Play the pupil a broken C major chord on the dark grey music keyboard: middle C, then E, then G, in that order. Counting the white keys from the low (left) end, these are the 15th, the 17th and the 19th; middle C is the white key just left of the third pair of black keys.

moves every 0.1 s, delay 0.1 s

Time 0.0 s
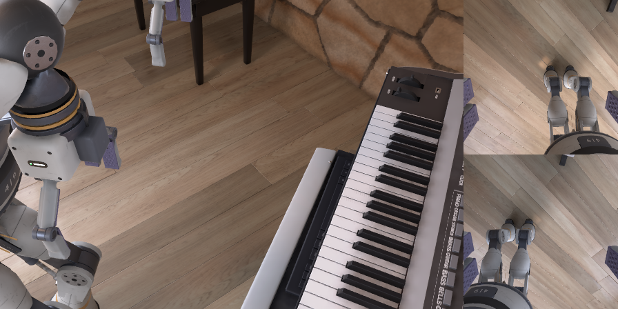C547 R456616337500600500483500401120e410590298 L473617424500600500483500401120e443589477

hold
L509504497500501498500
L523511491500502495500
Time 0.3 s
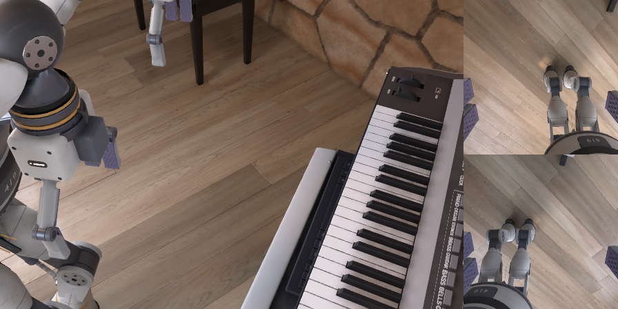C547 R456616337500600500483500401120e410590298 L474618424500600500483500401120e443589477

L537518485500503492500
L546523482500503490500
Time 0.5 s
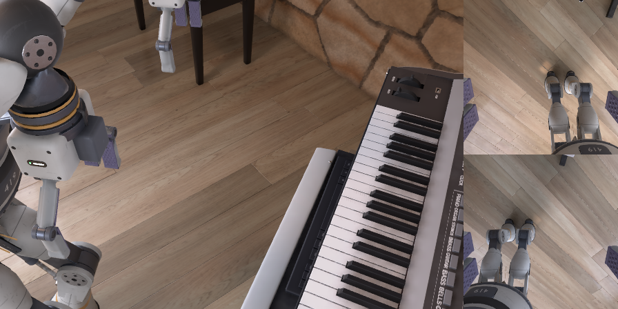C547 R456616337500600500483500401120e410590298 L479620421504600500481501402120e445589475

L549526480500504489500
L551527480500504488500
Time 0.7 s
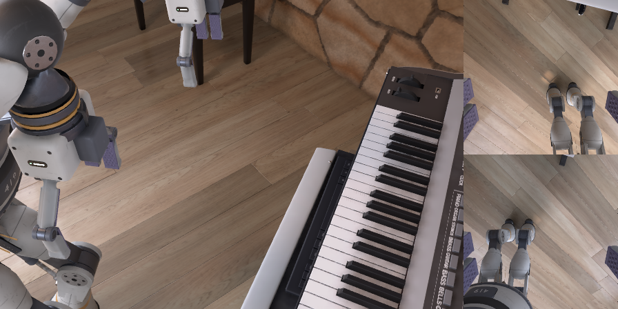C547 R456616337500600500483500401120e410590298 L489625418510599500479502402120e448591472

L551528479500504487500
L551528480500503487500
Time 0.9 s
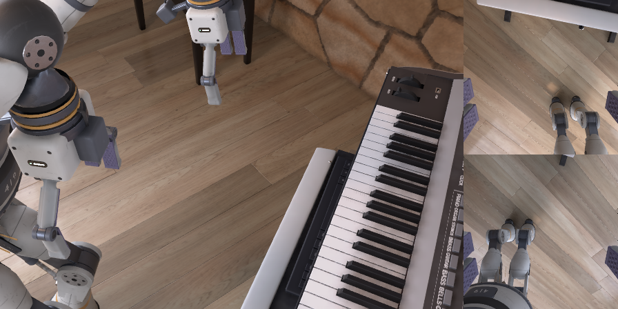C547 R456616337500600500483500401120e410590298 L499631414517598500476504403120e452593468

L551529480500503487500
L550530480500503486500
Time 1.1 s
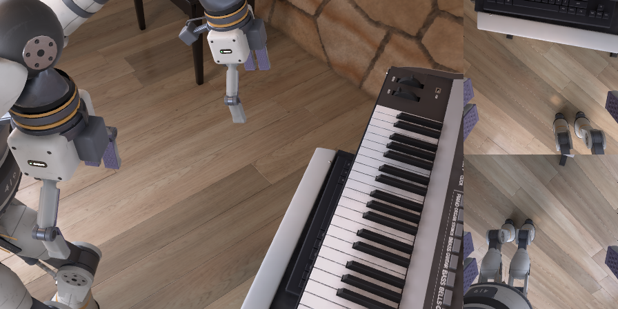C547 R456616337500600500483500401120e410590298 L509636410525597500475507403120e455596464

L549531480501503486500
L549532481501503486500
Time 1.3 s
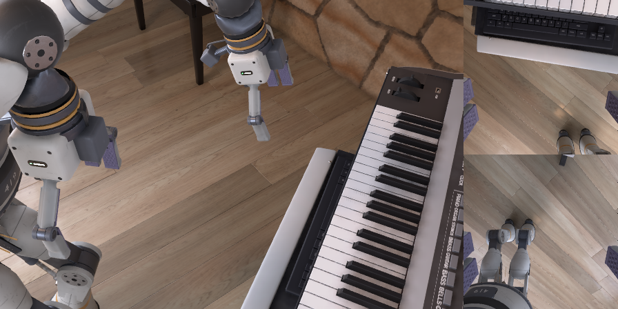C547 R456616337500600500483500401120e410590298 L519643406533594500473509404120e458599459

L549533481500503487500
L548534481500502487500
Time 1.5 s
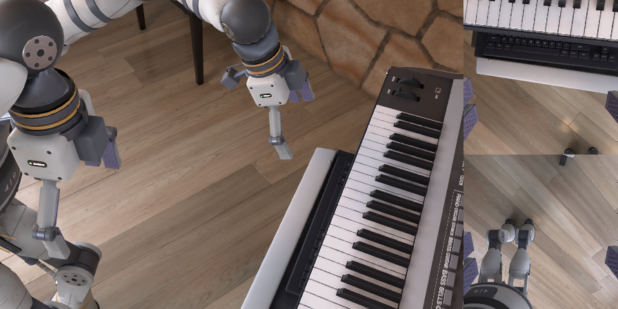C547 R456616337500600500483500401120e410590298 L529649402540591501472513405120e461604454

L546535482501502486500
L544537482501502486500
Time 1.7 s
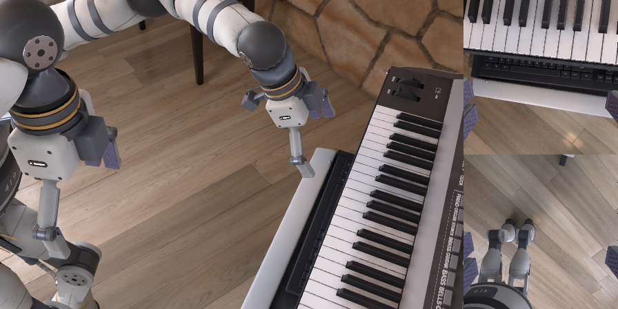C547 R456616337500600500483500401120e410590298 L538656398547588500472515405120e464609448

L539535484501502487500
L531529487500501489500
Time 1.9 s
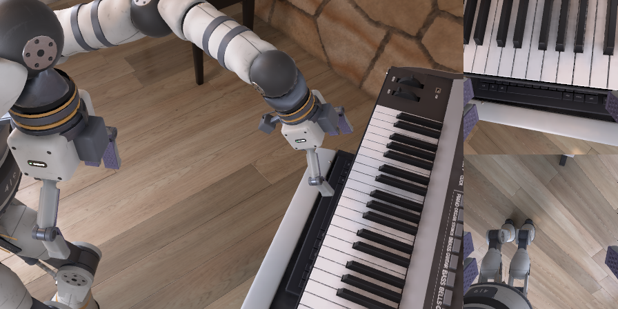C547 R456616337500600500483500401120e410590298 L547664395554584501472519406120e466615442

L520518492500501492500
hold
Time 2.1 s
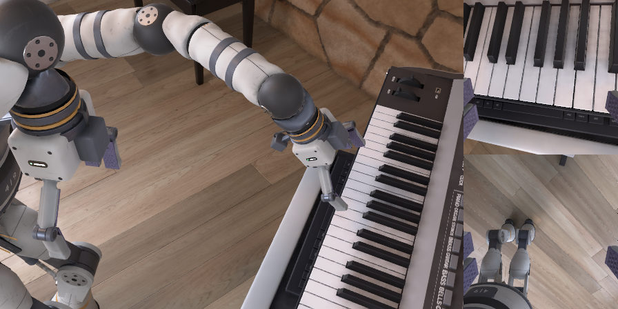C547 R456616337500600500483500401120e410590298 L552669393559581501473521406120e467621437

hold
hold
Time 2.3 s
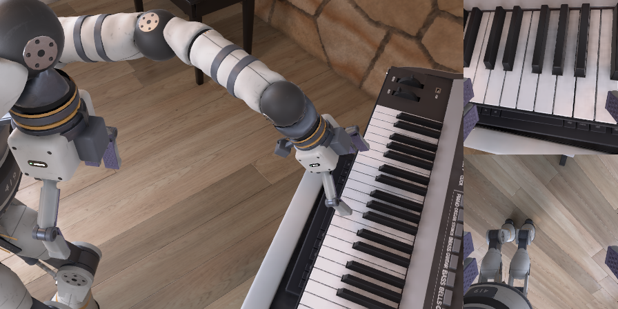C547 R456616337500600500483500401120e410590298 L553670392561579500473521406120e467623436

hold
L501510500
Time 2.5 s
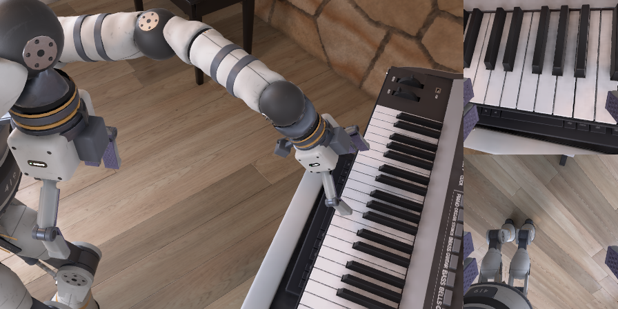C547 R456616337500600500483500401120e410590298 L553670392561579500473521406120e467622436

L501519500
L500523500
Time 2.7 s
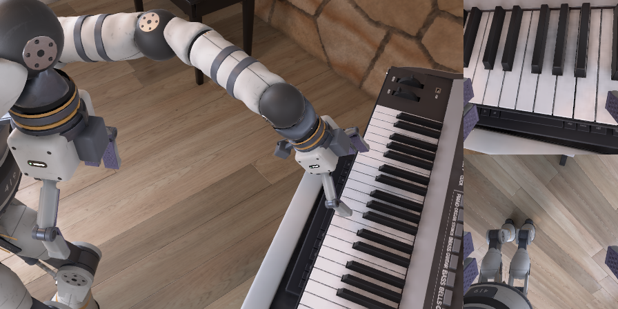C547 R456616337500600500483500401120e410590298 L554672392561579500473521406120e467623436

L500518500
L500511500
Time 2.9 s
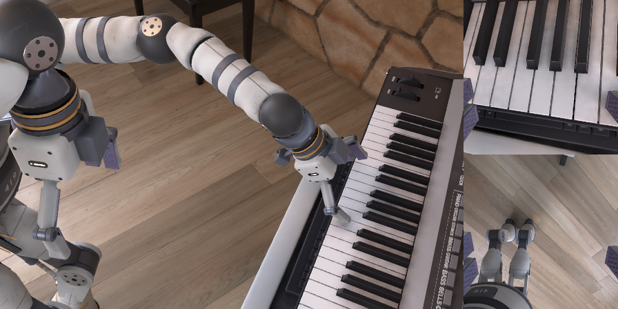C547 R456616337500600500483500401120e410590298 L554677392561579500473521406120e468625436

L500503500
L500492500
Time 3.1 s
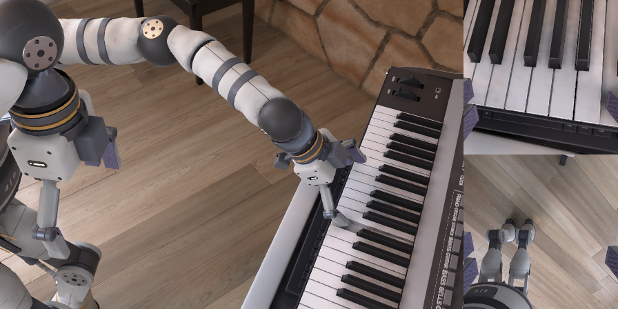C547 R456616337500600500483500401120e410590298 L554678392561579500473521406120e468626436

L499484498
L494482487
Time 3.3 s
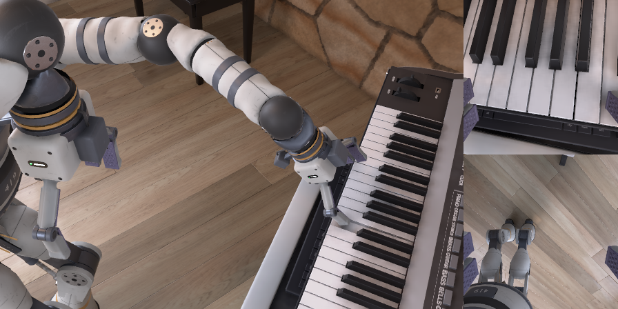C547 R456616337500600500483500401120e410590298 L554676392561579500473521406120e468626437

L489487476
L488494473
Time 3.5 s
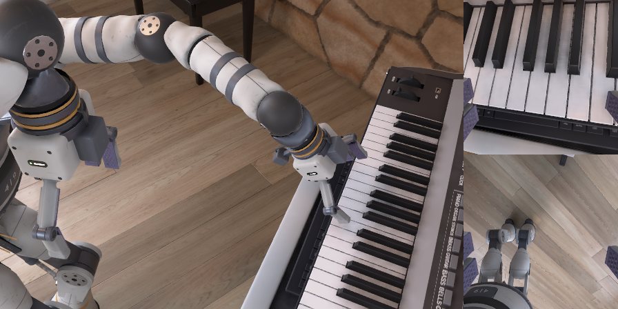C547 R456616337500600500483500401120e410590298 L552673389561579500473521406120e467624435

L490501478
L494508487
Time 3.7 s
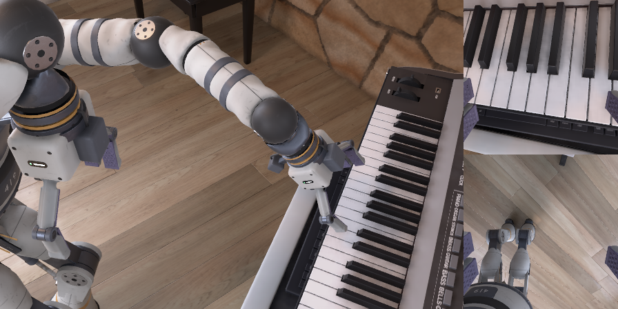C547 R456616337500600500483500401120e411590298 L550672384561579500473521406120e466623431

L497512495
L500515499
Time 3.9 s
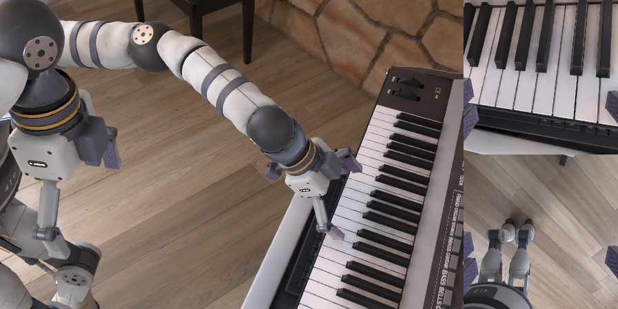C547 R456616337500600500483500401120e411590298 L549674381561579500473521406120e466624429

L501514500
L500510500
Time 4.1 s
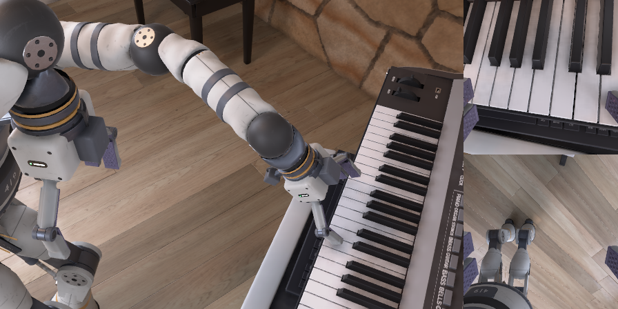C547 R456616337500600500483500401120e410590298 L549677381561579500473521406120e466625429

L500503500
L500492501
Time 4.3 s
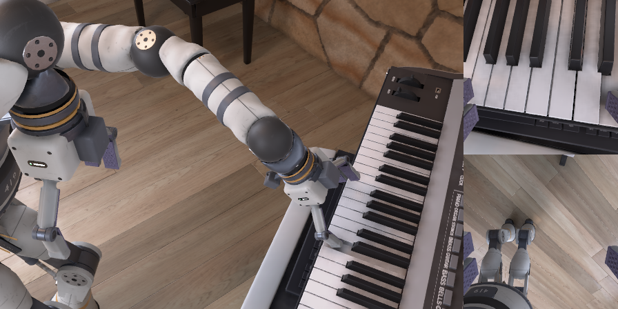C547 R456616337500600500483500401120e410590298 L549678381561579500473521406120e466626429

L499484498
L494482488
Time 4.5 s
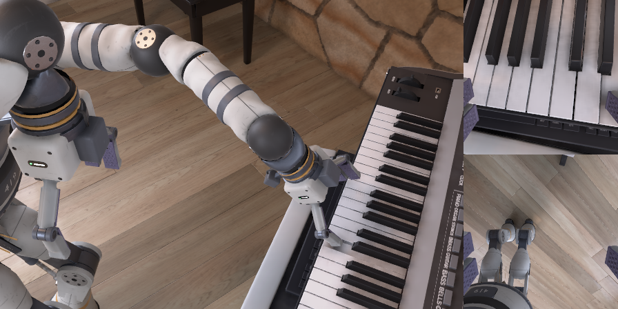C547 R456616337500600500483500401120e410590298 L549676381561579500473521406120e466626429

L489486477
L488494473
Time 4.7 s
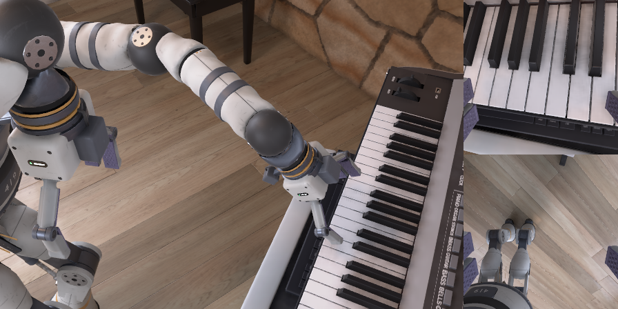C547 R456616337500600500483500401120e410590298 L547673378561579500473521406120e465624428

L490501477
L494508487
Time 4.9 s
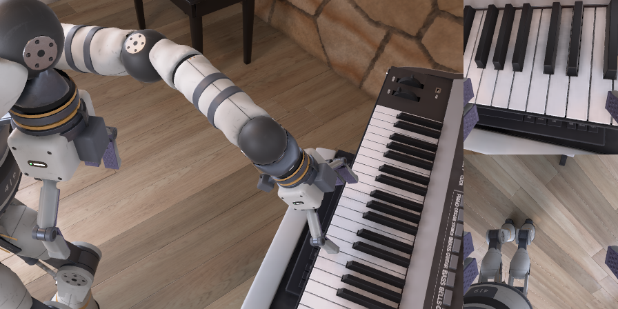C547 R456616337500600500483500401120e411590298 L545672373561579500473521406120e463624423

L497512495
L500515499
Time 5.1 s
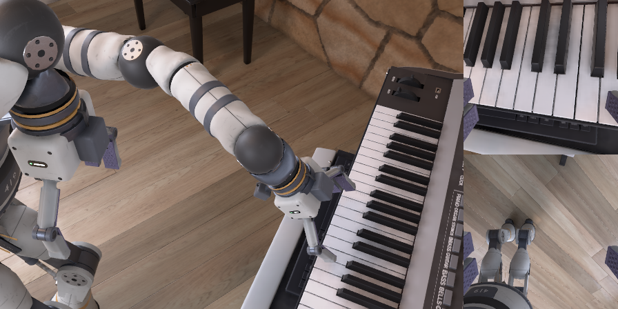C547 R456616337500600500483500401120e411590298 L544674371561579500473521406120e462626420

L500515500
L500509500
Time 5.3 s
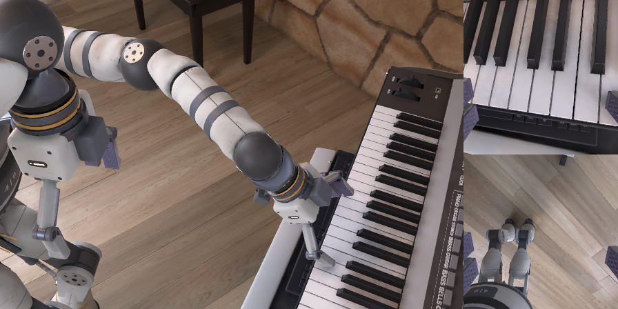C547 R456616337500600500483500401120e410590298 L544677371561579500473521406120e463627420

L500504500
hold
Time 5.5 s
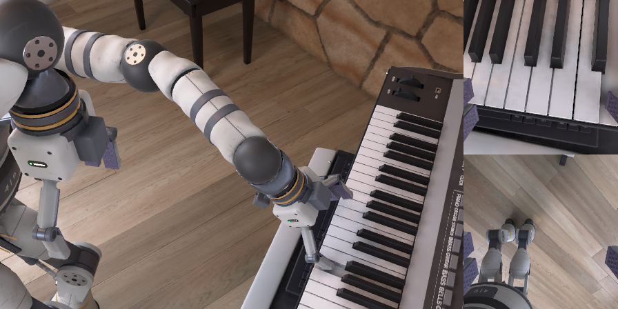C547 R456616337500600500483500401120e410590298 L544678371561579500473521406120e463628420

hold
L500487500
L500471501
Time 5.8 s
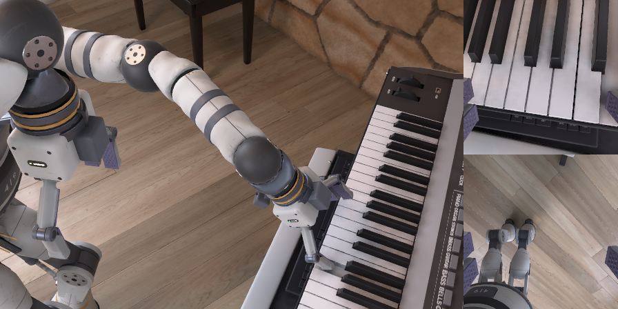C547 R456616337500600500483500401120e410590298 L544679371561579500473521406120e463628420

L497454502
L493448503
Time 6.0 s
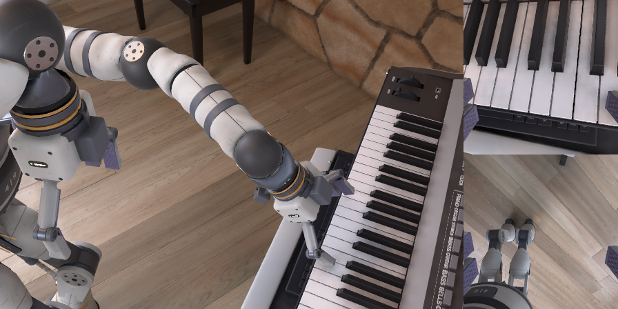C547 R456616337500600500483500401120e410590298 L544673371561579500473521406120e462626420

L489449505
L486457507
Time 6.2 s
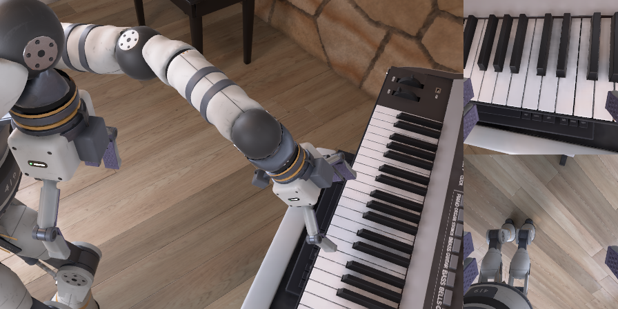C547 R456616337500600500483500401120e410590298 L543663371561579500473521406120e461620421

L487469507
L490481505
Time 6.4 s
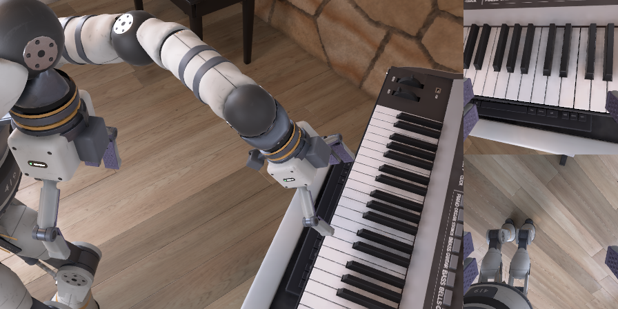C547 R456616337500600500483500401120e410590298 L540654373562579500473521406120e461614424

L494491503
hold
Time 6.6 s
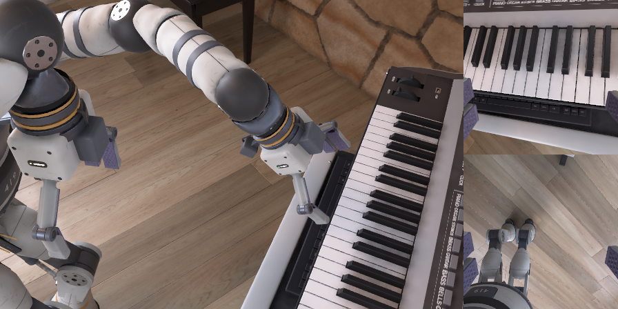C547 R456616337500600500483500401120e410590298 L538649374562579500473521406120e460611426

hold
hold
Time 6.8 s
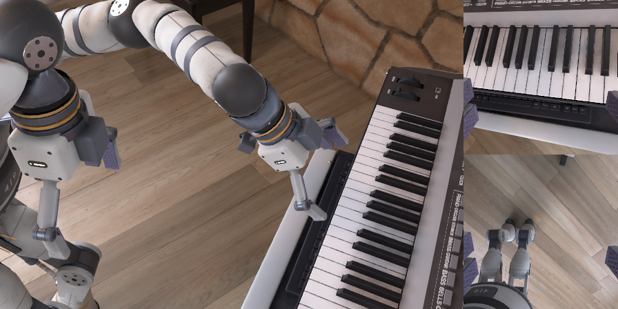C547 R456616337500600500483500401120e410590298 L537648374561579500473521406120e460610427

hold
hold
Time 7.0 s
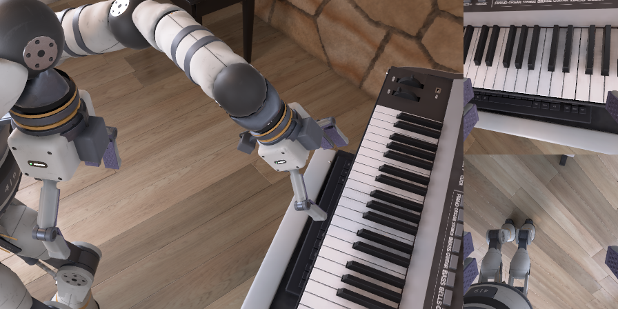C547 R456616337500600500483500401120e410590298 L537648374561579500473521406120e460610427

hold
hold
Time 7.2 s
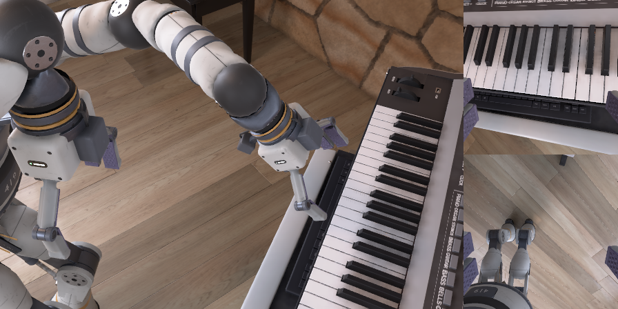C547 R456616337500600500483500401120e410590298 L537648374561579500473521406120e460610427

hold
hold
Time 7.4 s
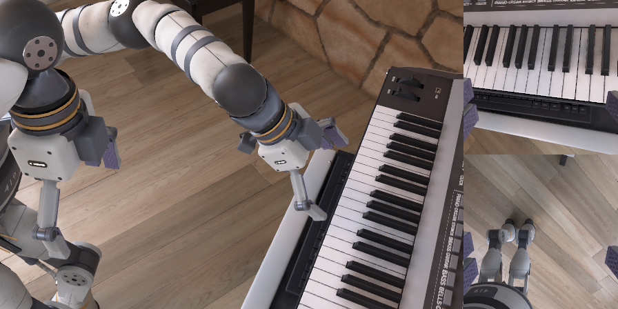C547 R456616337500600500483500401120e410590298 L537648374561579500473521406120e460610427

done
